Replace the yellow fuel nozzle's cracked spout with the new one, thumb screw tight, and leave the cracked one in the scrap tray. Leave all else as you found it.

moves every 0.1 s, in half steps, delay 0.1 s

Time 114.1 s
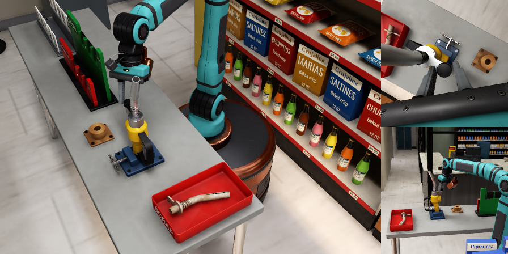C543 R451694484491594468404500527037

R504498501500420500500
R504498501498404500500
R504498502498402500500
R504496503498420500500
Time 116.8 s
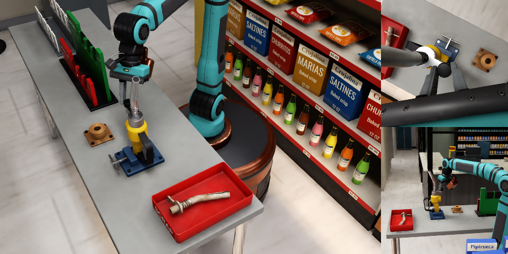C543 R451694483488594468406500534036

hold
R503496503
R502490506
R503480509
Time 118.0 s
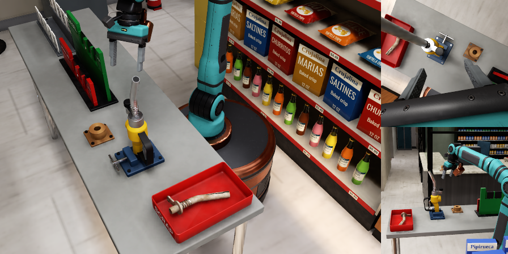C543 R451664497488594468406500535099

R497470516
R499486509
hold
hold
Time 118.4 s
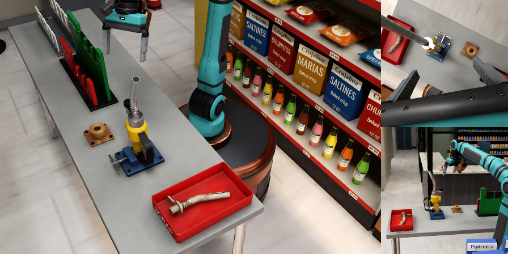C543 R451660499488594468406500535110

hold
hold
hold
hold
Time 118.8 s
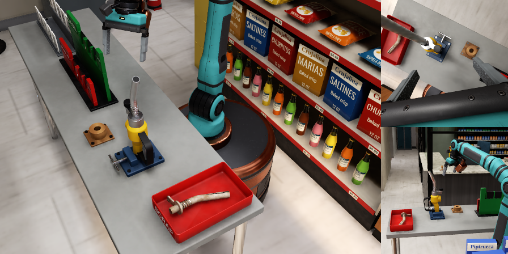C543 R451661499488594468406500535110

R503498501
hold
hold
hold
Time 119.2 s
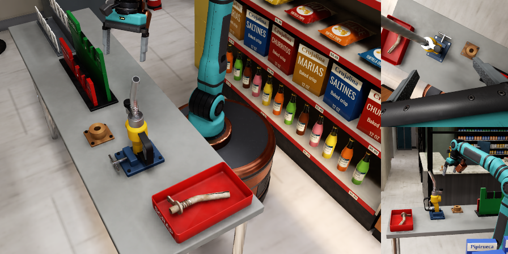C543 R451661499488594468406500535110

done
